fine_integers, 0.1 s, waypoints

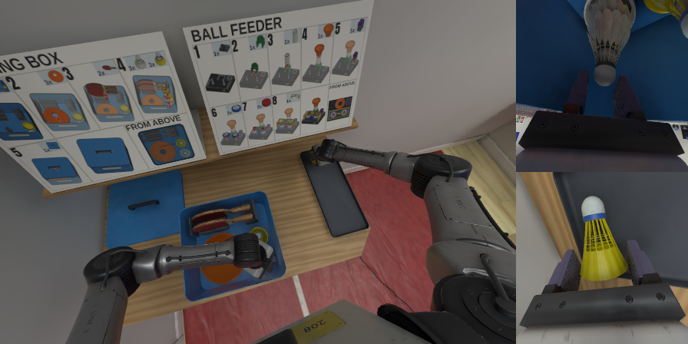R 515 -437 854, 31 -18 -93, -94 8 -33, 65. L 174 -38 943, -34 -26 -90, 61 -79 0, 36. Base. Head -21 67. Camera 215 -20 1655, 37 -14 -92, -35 -94 0
51482,-43662,85372,-19901,22231,-5311,6475,17412,-3826,94268,27797,9530,-6251,3637,0,0,0,-3586,11620

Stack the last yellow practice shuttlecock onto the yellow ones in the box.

49397,-42457,89220,-19719,22308,-5278,6281,18188,-3588,98826,26675,10514,-5992,3637,70,-47,0,-3641,11613
